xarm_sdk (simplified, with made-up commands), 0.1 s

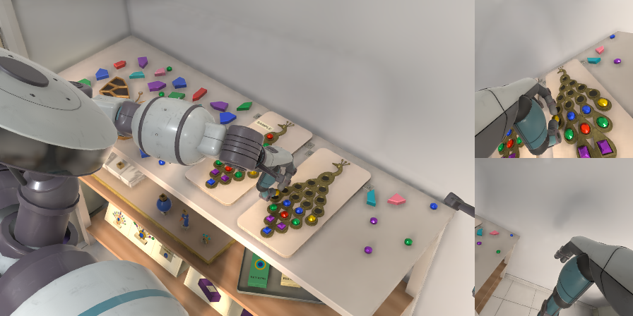R 719 -381 264, 0 0 -100, 100 0 0, 119, tips 21 -14 152, 30 130 154, 6 130 155. L 686 160 33, -1 0 -100, -96 -29 0, 2, tips 24 -41 134, 32 -71 137, 9 -55 80. Base. Camera 2 -543 1083, 45 56 -69, 77 -63 -1
right.set_servo_cartesian([719.1, -380.8, 263.6, 180.0, 0.0, 90.0])
right.set_gripper_position(850)
right.move_thumb(21.3, -13.5, 151.9)
right.move_index(30.0, 129.6, 153.6)
right.move_middle(5.7, 130.2, 154.5)
left.set_servo_cartesian([685.7, 160.2, 32.9, 179.7, 0.1, -73.3])
left.set_gripper_position(14)
left.move_thumb(24.1, -40.9, 133.7)
left.move_index(32.5, -71.2, 136.5)
left.move_middle(8.9, -55.3, 79.7)
base.move(0.0, 0.0, 0.0)

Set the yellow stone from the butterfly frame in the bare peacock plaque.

right.set_servo_cartesian([719.1, -380.7, 263.6, 180.0, 0.0, 90.0])
left.set_servo_cartesian([685.8, 158.8, 25.9, 179.8, 0.1, -73.3])
left.set_gripper_position(0)
left.move_thumb(26.3, -59.3, 124.8)
left.move_index(30.5, -54.3, 126.2)
left.move_middle(8.9, -56.0, 78.7)
